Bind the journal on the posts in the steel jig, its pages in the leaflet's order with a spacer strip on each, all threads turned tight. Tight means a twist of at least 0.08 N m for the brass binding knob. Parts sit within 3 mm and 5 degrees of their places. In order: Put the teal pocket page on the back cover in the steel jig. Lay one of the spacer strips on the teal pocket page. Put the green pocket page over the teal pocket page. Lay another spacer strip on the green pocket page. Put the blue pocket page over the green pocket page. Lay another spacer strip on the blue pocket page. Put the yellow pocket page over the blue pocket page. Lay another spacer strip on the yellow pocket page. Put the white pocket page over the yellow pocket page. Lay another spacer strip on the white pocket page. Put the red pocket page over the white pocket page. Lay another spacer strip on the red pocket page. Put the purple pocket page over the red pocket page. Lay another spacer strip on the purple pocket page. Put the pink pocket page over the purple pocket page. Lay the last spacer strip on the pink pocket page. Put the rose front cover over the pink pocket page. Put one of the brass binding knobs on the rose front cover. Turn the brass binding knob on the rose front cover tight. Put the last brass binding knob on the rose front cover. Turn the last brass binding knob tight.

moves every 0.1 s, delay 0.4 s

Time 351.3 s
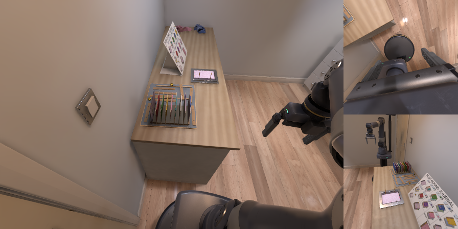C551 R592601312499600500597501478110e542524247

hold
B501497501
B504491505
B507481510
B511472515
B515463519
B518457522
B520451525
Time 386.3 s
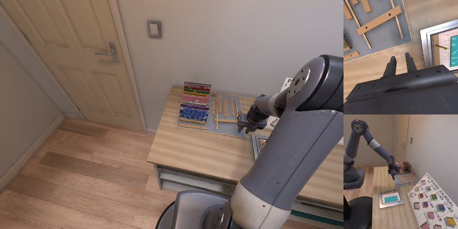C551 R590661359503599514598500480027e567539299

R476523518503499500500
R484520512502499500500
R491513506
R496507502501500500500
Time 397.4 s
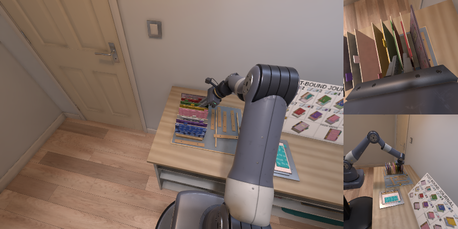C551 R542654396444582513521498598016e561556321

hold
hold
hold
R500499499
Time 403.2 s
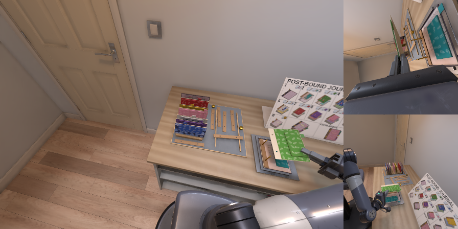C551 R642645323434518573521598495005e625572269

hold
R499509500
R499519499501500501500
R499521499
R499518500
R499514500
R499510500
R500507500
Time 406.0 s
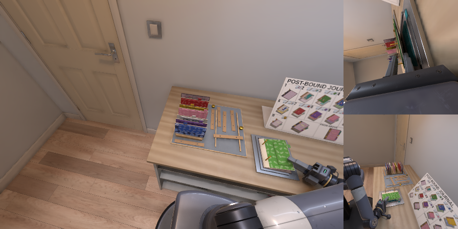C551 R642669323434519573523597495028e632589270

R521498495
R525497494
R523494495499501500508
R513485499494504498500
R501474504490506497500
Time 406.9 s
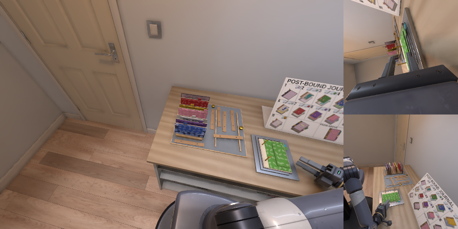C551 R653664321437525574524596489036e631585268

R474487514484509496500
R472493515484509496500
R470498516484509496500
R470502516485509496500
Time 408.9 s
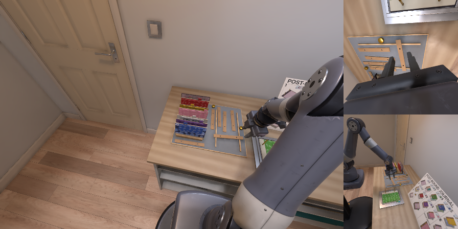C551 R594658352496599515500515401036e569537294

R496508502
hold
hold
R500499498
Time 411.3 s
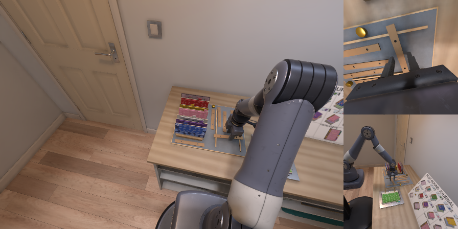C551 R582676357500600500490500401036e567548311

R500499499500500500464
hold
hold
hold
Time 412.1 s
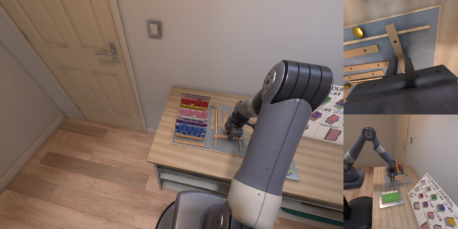C551 R582678357500600500490500401019e567549312

R500487500
R501474499500499500500
R504469496500494500500
R509473492500489500500
R512481490500485500500
R513490490499484500500
R513494490499483500500
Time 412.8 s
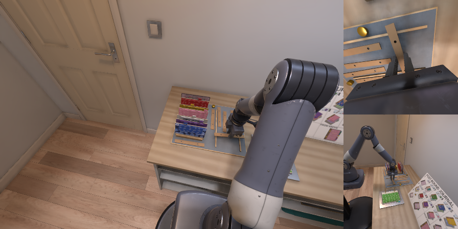C551 R583671357500600500492500400019e566544307

R513495490500482500500
R513496489500483499500
R513495489500483499500
R513495490500483500500
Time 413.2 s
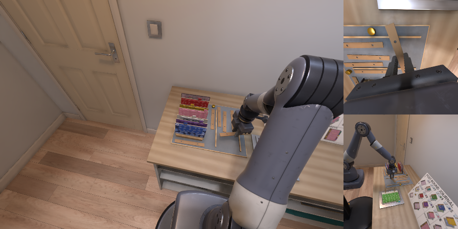C551 R587664354500600500511500401019e567541302

R513495490500483500500
R513496490500483500500
R513496489500482500500
R513495489499482500500
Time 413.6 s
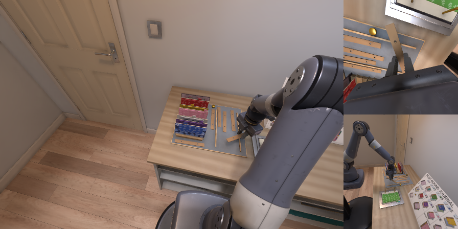C551 R593662349500600500540500409019e569539298

R513495490499483499500
R514495490500483499500
R513496489500483500500
R513496489500483500500
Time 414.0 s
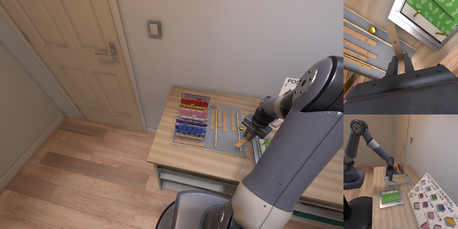C551 R598660345500600500561501421019e571538296

R513496490500483500500
R514497489500483500500
R515498488500483500500
R516501487500484500500
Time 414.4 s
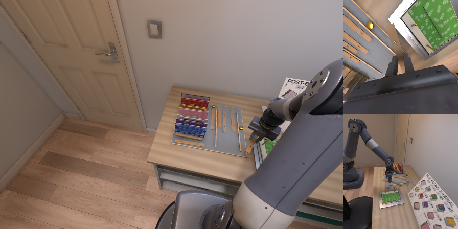C551 R605658341500600500581500442019e573537292

R516504488500486500500
R514507489500490499500
R511507491500494499500
R506505495
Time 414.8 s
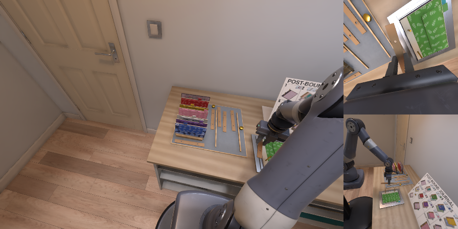C551 R611657336500600500594501465019e576537290

hold
hold
hold
hold
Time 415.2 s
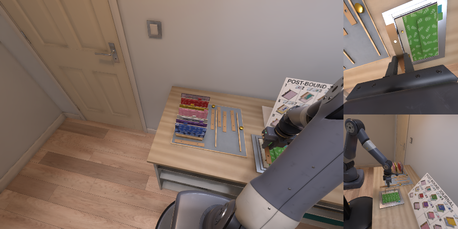C551 R617660332500600501597500477019e579538289

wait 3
R511500504500499500500
R520502508
R515504506
R505504502500500500500
R500504500
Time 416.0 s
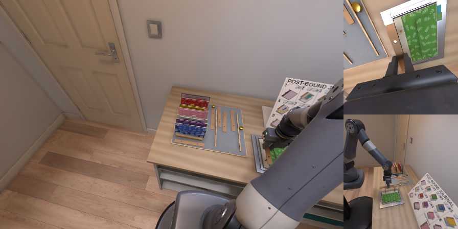C551 R617660332500600500597500477019e579538290

R500504499
R500504499
R500504500
R499504500
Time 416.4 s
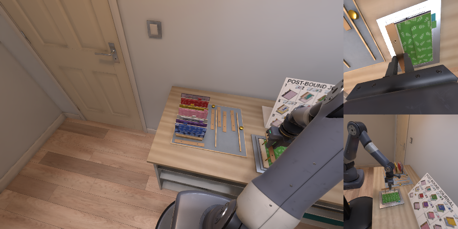C551 R622662334500600500598500478019e583541292

R500504500500500500500
R500503499
hold
hold
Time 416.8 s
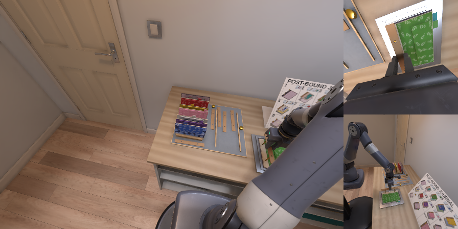C551 R622664334500600500598500478019e584542293

hold
R499512499
R499525500
R500527499
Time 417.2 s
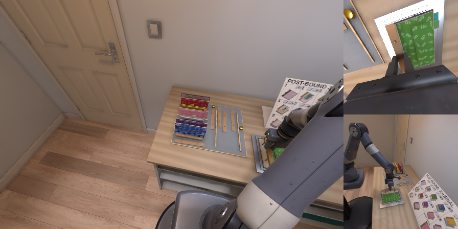C551 R622665334500600500598500478019e585543293

R500519499
R500510499
hold
R500501499
hold
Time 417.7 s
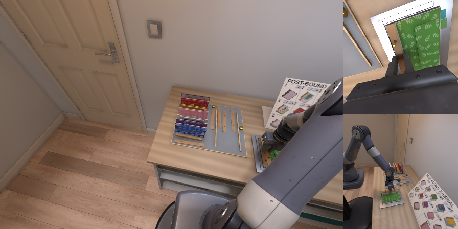C551 R622674334500600500598500478019e589548298

R500501499499500500510
R500501499499500500508
hold
hold
R499499500
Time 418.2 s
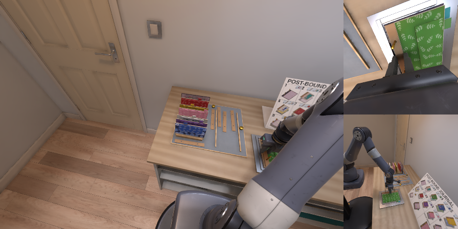C551 R622676334500600501598500478019e589548298

hold
hold
hold
R500477499
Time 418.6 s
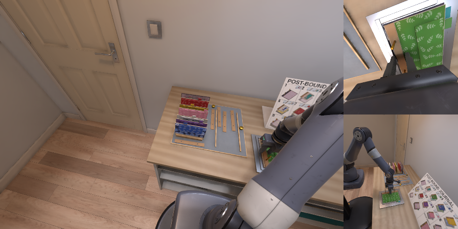C551 R622676334500600500598500478027e589548298

R499455499500499500488
R494450501502496501500
R487456503503493502500
R479471505505489503500
R474484507506486504500
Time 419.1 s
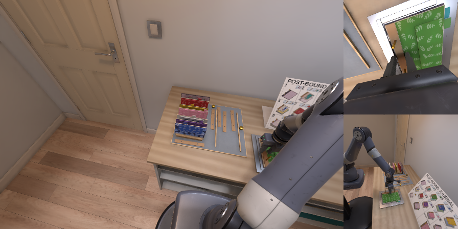C551 R622669334500600500598500478026e585543294

R472491508507484505500
R471492508507484505500
R472492507507484504500
R472492507507484504500
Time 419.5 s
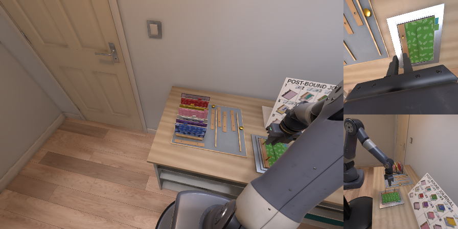C551 R616653336496600506600504492015e577536287

R472492507507484505500
R471491507507484505500
R471491507507484505500
R471492507507484505500
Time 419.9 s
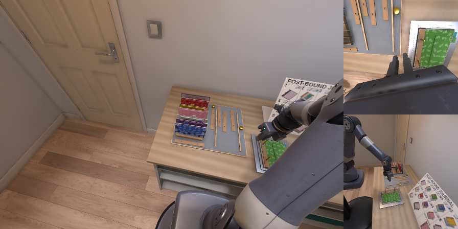C551 R605650339489598513599510514015e573534284

R472491507507484504500
R472491506507485504500
R472492506507485505500
R471491506507484505500
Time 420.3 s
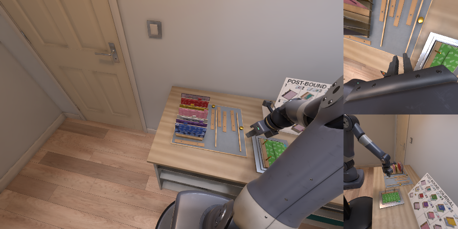C551 R592647343478596519591513538015e569532282

R471491506507484505500
R472491506507484504500
R472492506507485504500
R471492506507485505500
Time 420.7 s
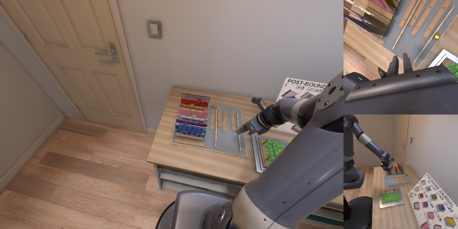C551 R578642346465591523576513563015e565530281

R470492506507484505500
R469493506507484505500
R466496507507484505500
R463499507507484504500
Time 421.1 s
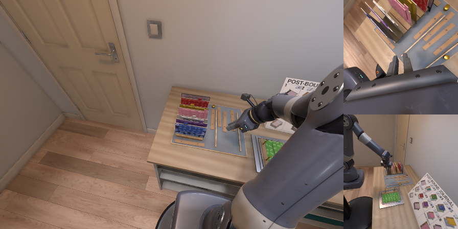C551 R565639349454586523558510581015e562530282

R462504507507486504500
R463508507506489504500
R472508506504493502500
R482505503502496501500
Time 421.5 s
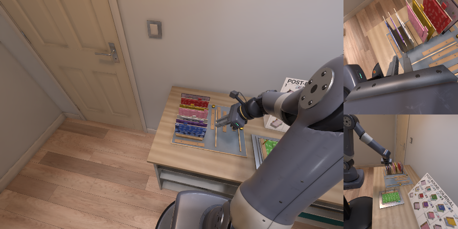C551 R553637352444581519539505592015e561531284

R491502501501498501500
R498500500
hold
hold
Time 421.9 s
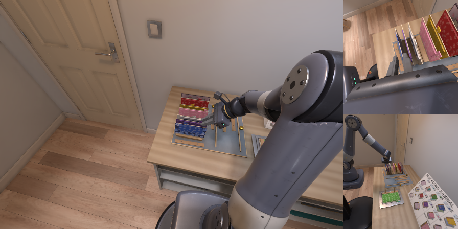C551 R537639355438577516522498598015e557533290

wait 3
R501508500
R502516501
R501521501500499501500
R501523500
R501520499500500500500
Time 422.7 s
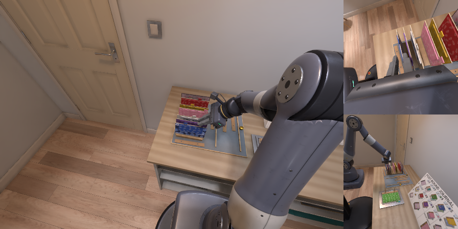C551 R535640355437576516521497598015e558533292

R500514499
R500508499
R500504499
hold
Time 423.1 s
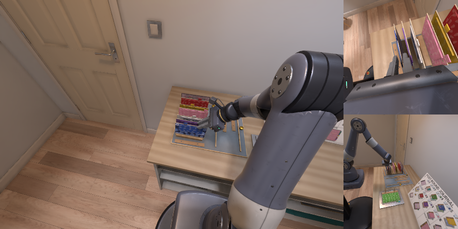C551 R535649356436576515520498598015e559537298

hold
R500500500500500500485
hold
hold
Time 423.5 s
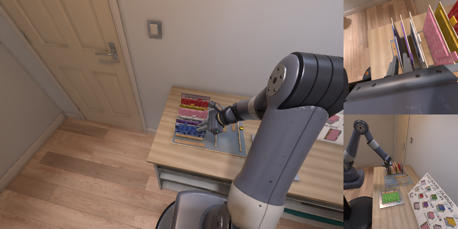C551 R535653356437576515520498598015e560539301

R501499499
hold
hold
hold
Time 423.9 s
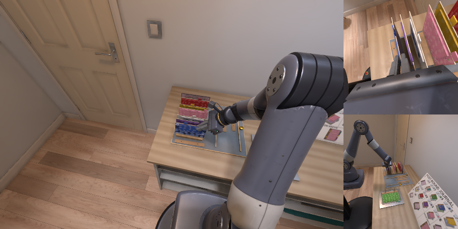C551 R535653356437576515520498598005e560539301

R500497500499500500500
R500495501498500500500
R500492500
R501489499
R501483499
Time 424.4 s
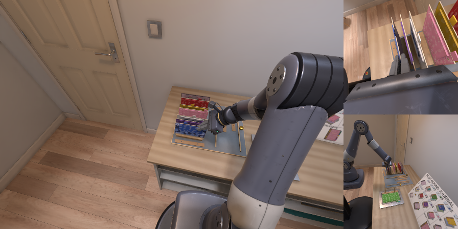C551 R536653356437576514520498598005e560539301

R501476499
R504464498
R509454497
R512449496
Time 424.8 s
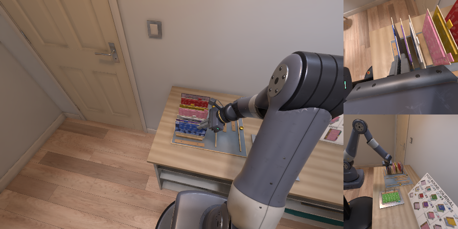C551 R536649356437576513520500598005e560537299

R513447496500501501500
R518451494498503503500
R524458491496505506500
R529477489494508509500
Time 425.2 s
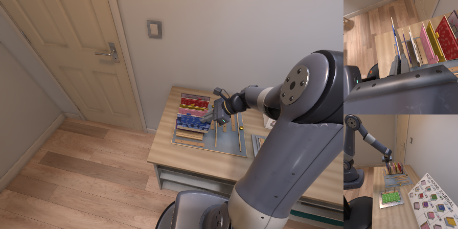C551 R539629355437576514520499598005e557530285

R531495488493511511500
R532504488493512512500
R531507488492512512500
R532508488492513512500
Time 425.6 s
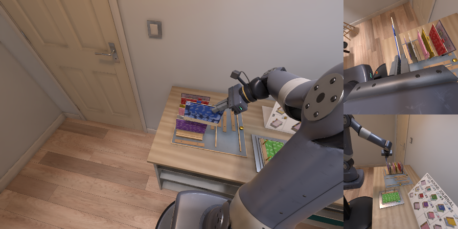C551 R547613353433573515526504596005e557528277

R532507488492513512500
R532506488492512512500
R532506489493512512500
R531507488493512512500
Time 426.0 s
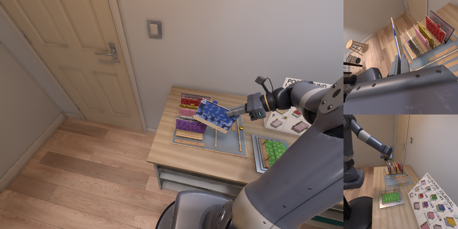C551 R561614348424562520541522588005e564529278

R532507488492512512500
R533507489492513512500
R532508489492512511500
R532509488492512512500
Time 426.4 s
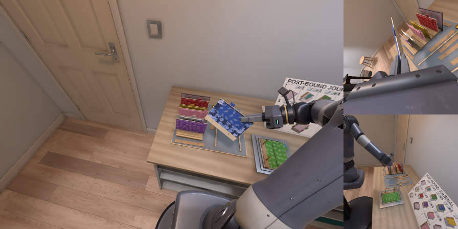C551 R577618342418548530552542574005e578534281

R533509489492513512500
R533509489492513512500
R533510489493512511500
R533511489493513511500
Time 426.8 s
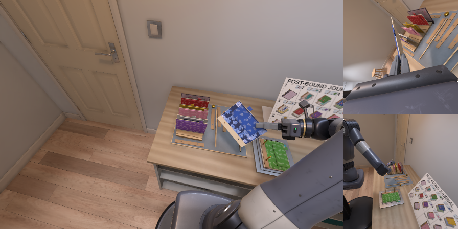C551 R592621337417538541555560557005e590540281

R533512489492513512500
R533514489492513512500
R534515489493512512500
R534517489492512512500
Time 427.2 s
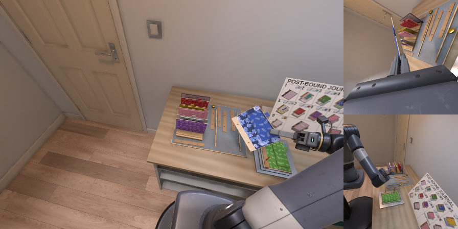C551 R605625333419530551553574541005e599545279

R534518489492513512500
R533519490493513511500
R533520489493513511500
R530518490493511510500
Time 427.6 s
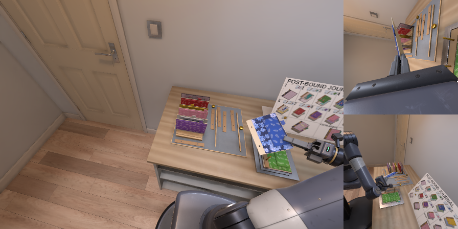C551 R622633328426521564542589519005e613556273

R527516491494510509500
R519512494495508507500
R512507496497505505500
R506503498
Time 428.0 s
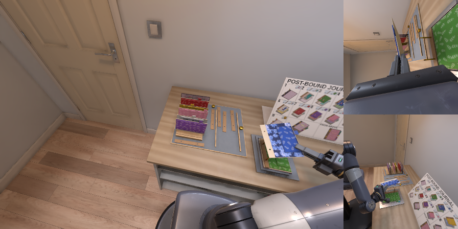C551 R637641323436517575529596502005e622566268

R501501499500501500500
hold
hold
hold
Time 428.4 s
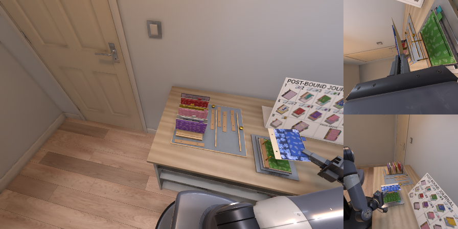C551 R643645321441516579521598496005e624570266

hold
R498499501
hold
hold
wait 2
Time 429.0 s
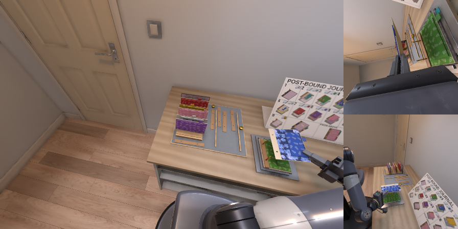C551 R643645321441516579521598496005e625570266

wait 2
R499509500
R499519499501500501500
R500521499
R500519500
R499514500
R499510500
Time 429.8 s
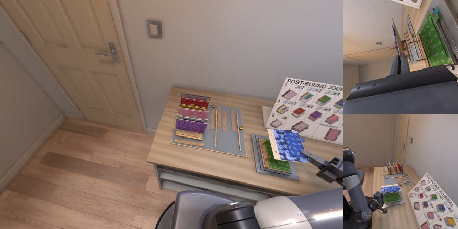C551 R643649321441515579520598496005e626573266

R499506500
R499506500
R499506500
R499505500
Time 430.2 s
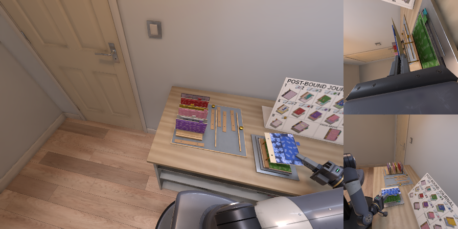C551 R643656321441515580520598496005e629578266

hold
hold
hold
R500511499
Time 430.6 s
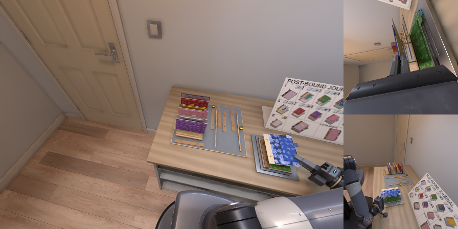C551 R643659321441515580520598496005e630580267

R500521499
R499522500
R499516500
R499509500
hold
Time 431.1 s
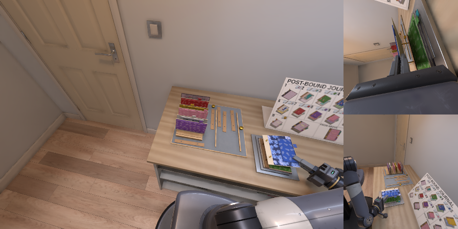C551 R643664321441515579520598497005e631584267

hold
hold
R499499500500500500518
hold
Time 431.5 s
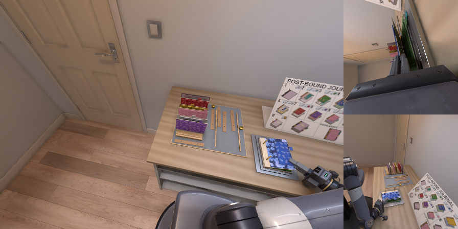C551 R643668321441515580520598496005e632588267

hold
hold
hold
hold
hold
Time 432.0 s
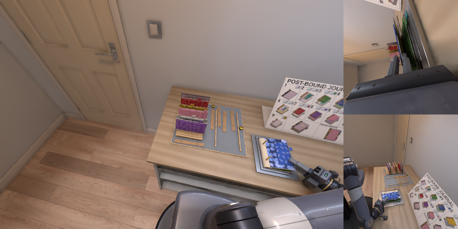C551 R643668321441515580520598496017e632588267

hold
R510499497
R521498495
R524497494
R522495495499500499505
R514486500497499496500
